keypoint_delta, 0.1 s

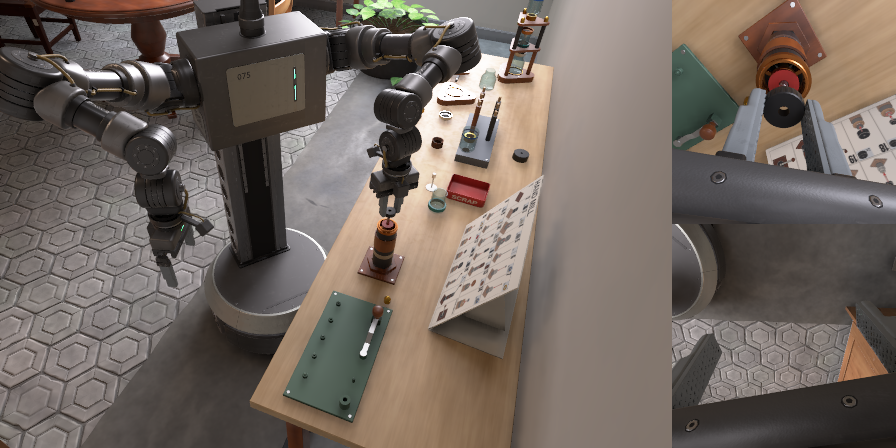R -317 802 682, 0 100 0, -9 0 -100, 110. L 164 820 883, 0 100 0, 92 0 40, 31. Base. Camera 1764, 2 70 71, 100 -3 0

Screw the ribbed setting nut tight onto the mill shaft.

R500500500 L499509501493501495509501503 B500500500
